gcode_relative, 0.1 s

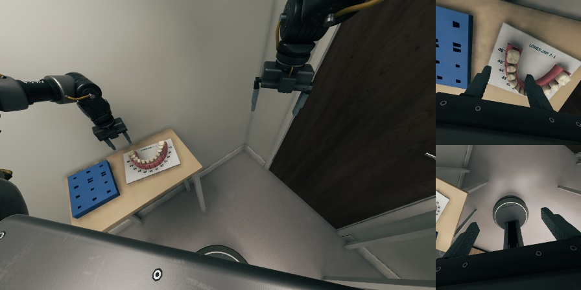R 521 -84 421, 0 0 -100, 0 -100 0, 110. L 502 540 149, -1 0 -100, 73 -69 -1, 60. Base. Camera 126 14 701, 63 11 -77, 18 -98 0

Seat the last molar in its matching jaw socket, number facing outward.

T2 G91 G1 X-7.0 Y0.2 Z4.8 A0.0 B0.0 C0.0 S79.8
